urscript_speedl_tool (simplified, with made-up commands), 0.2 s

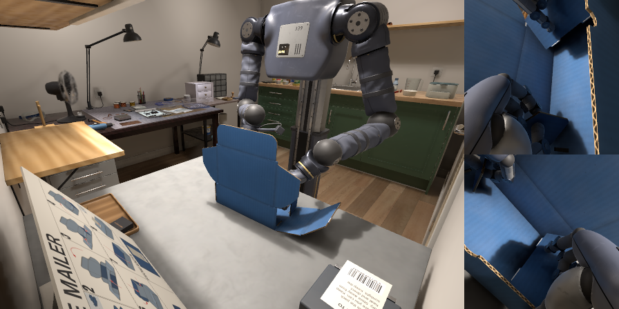R 32 383 708, -5 99 11, -48 7 -87, 67, tips 15 -8 124, 15 104 124, 6 44 74, -10 40 66, -21 39 59. L 118 405 549, -20 93 -29, 97 15 -19, 0, tips 15 -39 102, 19 -54 109, 6 -46 60, -10 -43 56, -22 -42 50. Base. Camera 440, 0 39 92, 100 0 0

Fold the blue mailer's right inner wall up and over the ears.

right: speedl(in_tool([-0.008, -0.009, 0.001, 0.02, -0.03, -0.08]), a=5)
right: rq_move(73)
right: set_thumb([0.000, 0.000, 0.000])
right: set_index([0.000, 0.000, 0.000])
right: set_middle([0.000, 0.000, 0.000])
right: set_ring([0.000, 0.000, 0.000])
right: set_little([0.000, 0.000, 0.000])
left: speedl(in_tool([0.000, 0.000, 0.000, 0.00, 0.00, 0.00]), a=5)
left: rq_move(255)
left: set_thumb([0.000, 0.000, 0.000])
left: set_index([0.000, 0.000, 0.000])
left: set_middle([0.000, 0.000, 0.000])
left: set_ring([0.000, 0.000, 0.000])
left: set_little([0.000, 0.000, 0.000])
set_base([0.000, 0.000, 0.00])
